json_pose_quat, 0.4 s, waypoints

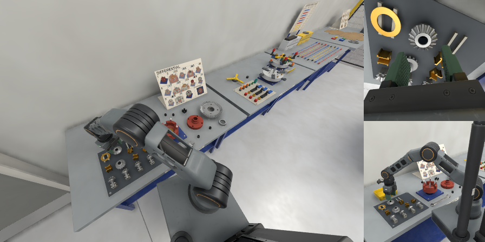R 465 367 931, 0 0 -100, 67 -74 0, 55. Base. Camera 10 138 1564, 58 -25 -77, -39 -92 0
{"arm": {"position": [0.465, 0.367, 0.931], "rotation": [0.000, 0.932, 0.362, 0.003], "gripper": 0.055}, "base": [0.000, 0.000, 0.000]}

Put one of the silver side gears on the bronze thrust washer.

{"arm": {"position": [0.466, 0.371, 0.928], "rotation": [-0.001, 0.931, 0.365, 0.003]}}
